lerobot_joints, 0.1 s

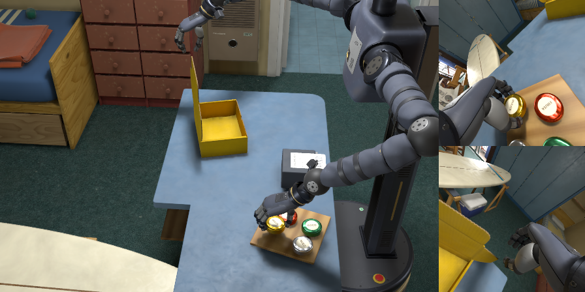R joints 89 40 -79 88 63 -68 42, 668 -169 287, 7 1 -100, 98 17 7, 28, tips 15 26 124, 21 68 125, 4 68 125, -12 69 122, -28 71 109. L joints 36 100 -76 114 63 -15 23, 385 463 59, 0 0 -100, -98 19 0, 51, tips 14 -14 124, 21 -79 125, 4 -80 125, -12 -74 122, -27 -76 109. Torso joints 748. Base. Camera 505 1546 1236, 3 -77 -63, -100 -2 -2
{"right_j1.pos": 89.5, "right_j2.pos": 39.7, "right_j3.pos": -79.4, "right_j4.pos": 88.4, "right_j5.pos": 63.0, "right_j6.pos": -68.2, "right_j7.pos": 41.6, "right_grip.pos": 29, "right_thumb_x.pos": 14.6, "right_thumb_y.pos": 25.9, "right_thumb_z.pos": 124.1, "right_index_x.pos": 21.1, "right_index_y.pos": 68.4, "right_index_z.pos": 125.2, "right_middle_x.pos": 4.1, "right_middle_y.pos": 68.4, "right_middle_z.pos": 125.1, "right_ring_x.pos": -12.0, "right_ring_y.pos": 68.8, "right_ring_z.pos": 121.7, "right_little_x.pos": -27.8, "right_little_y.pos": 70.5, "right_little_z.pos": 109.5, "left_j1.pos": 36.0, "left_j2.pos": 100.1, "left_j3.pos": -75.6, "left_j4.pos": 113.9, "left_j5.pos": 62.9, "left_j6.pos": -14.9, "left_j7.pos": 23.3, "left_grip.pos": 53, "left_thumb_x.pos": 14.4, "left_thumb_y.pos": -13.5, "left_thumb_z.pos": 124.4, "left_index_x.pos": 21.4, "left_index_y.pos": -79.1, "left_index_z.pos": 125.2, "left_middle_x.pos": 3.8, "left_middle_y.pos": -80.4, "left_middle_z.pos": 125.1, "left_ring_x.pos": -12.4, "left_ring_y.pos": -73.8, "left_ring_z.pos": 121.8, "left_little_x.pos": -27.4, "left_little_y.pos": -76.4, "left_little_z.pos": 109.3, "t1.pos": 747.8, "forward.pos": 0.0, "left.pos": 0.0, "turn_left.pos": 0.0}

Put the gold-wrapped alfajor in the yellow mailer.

{"right_j1.pos": 89.4, "right_j2.pos": 39.6, "right_j3.pos": -79.4, "right_j4.pos": 88.3, "right_j5.pos": 63.0, "right_j6.pos": -68.2, "right_j7.pos": 41.5, "right_grip.pos": 28, "right_thumb_x.pos": 14.7, "right_thumb_y.pos": 25.6, "right_thumb_z.pos": 124.1, "right_index_x.pos": 21.1, "right_index_y.pos": 68.4, "right_index_z.pos": 125.2, "right_middle_x.pos": 4.1, "right_middle_y.pos": 68.8, "right_middle_z.pos": 125.5, "right_ring_x.pos": -12.1, "right_ring_y.pos": 68.7, "right_ring_z.pos": 121.7, "right_little_x.pos": -27.7, "right_little_y.pos": 70.5, "right_little_z.pos": 109.5, "left_j1.pos": 36.4, "left_j2.pos": 98.3, "left_j3.pos": -70.7, "left_j4.pos": 117.0, "left_j5.pos": 66.3, "left_j6.pos": -20.5, "left_j7.pos": 18.8, "left_grip.pos": 38, "left_thumb_x.pos": 14.9, "left_thumb_y.pos": -24.6, "left_thumb_z.pos": 123.4, "left_index_x.pos": 21.1, "left_index_y.pos": -72.0, "left_index_z.pos": 124.3, "left_middle_x.pos": 3.9, "left_middle_y.pos": -76.3, "left_middle_z.pos": 124.3, "left_ring_x.pos": -12.4, "left_ring_y.pos": -73.7, "left_ring_z.pos": 121.8, "left_little_x.pos": -27.3, "left_little_y.pos": -76.2, "left_little_z.pos": 109.3, "t1.pos": 747.8, "forward.pos": -0.1, "left.pos": 0.0, "turn_left.pos": 0.0}
